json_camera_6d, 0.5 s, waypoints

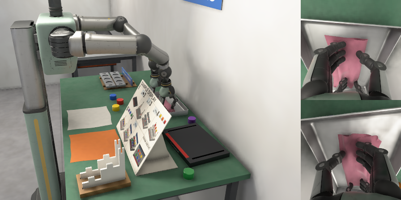R 112 45 1715, 12 88 45, -95 24 -21, 26, tips 0 -23 145, 23 21 146, 0 21 146, -23 21 146. L 56 -18 1845, 13 88 46, 95 -25 20, 26, tips 0 23 145, 23 -21 147, 0 -21 147, -23 -21 147. Base. Camera 1617, 1 -90 -43
{"right": {"position": [0.112, 0.045, 1.715], "rotation": [0.288, 0.407, -0.867, -0.950, 0.236, -0.205], "gripper": 0.026, "thumb": [0.000, -0.023, 0.145], "index": [0.023, 0.021, 0.146], "middle": [0.000, 0.021, 0.146], "ring": [-0.023, 0.021, 0.146]}, "left": {"position": [0.056, -0.018, 1.845], "rotation": [-0.294, -0.407, 0.865, 0.947, -0.248, 0.205], "gripper": 0.026, "thumb": [0.000, 0.023, 0.145], "index": [0.023, -0.021, 0.147], "middle": [0.000, -0.021, 0.147], "ring": [-0.023, -0.021, 0.147]}, "base": [0.000, 0.000, 0.000]}

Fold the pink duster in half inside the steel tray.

{"right": {"position": [0.106, 0.047, 1.714], "rotation": [0.288, 0.408, -0.867, -0.950, 0.236, -0.205], "gripper": 0.027, "thumb": [0.000, -0.023, 0.145], "index": [0.023, 0.021, 0.147], "middle": [0.000, 0.021, 0.147], "ring": [-0.023, 0.022, 0.147]}, "left": {"position": [0.051, -0.017, 1.844], "rotation": [-0.294, -0.408, 0.864, 0.947, -0.248, 0.205], "gripper": 0.026, "thumb": [0.000, 0.023, 0.145], "index": [0.023, -0.021, 0.147], "middle": [0.000, -0.021, 0.147], "ring": [-0.023, -0.020, 0.147]}, "base": [0.000, 0.000, 0.000]}
